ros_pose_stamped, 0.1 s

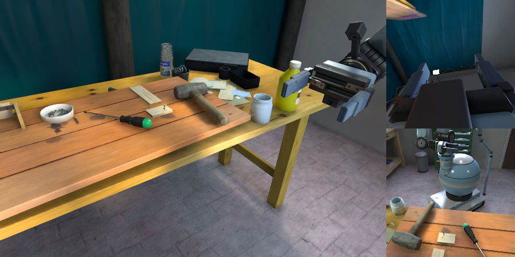R 391 436 251, -75 66 -10, -66 -75 -4, 94. Camera -46 594 437, 85 10 -52, 13 -99 4
pose: {position: {x: 0.3913, y: 0.4360, z: 0.2507}, orientation: {x: -0.699, y: 0.247, z: 0.623, w: 0.250}}
gripper: {position: 0.0940}

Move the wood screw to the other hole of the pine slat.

pose: {position: {x: 0.3919, y: 0.4360, z: 0.2504}, orientation: {x: -0.699, y: 0.247, z: 0.623, w: 0.250}}
gripper: {position: 0.0540}
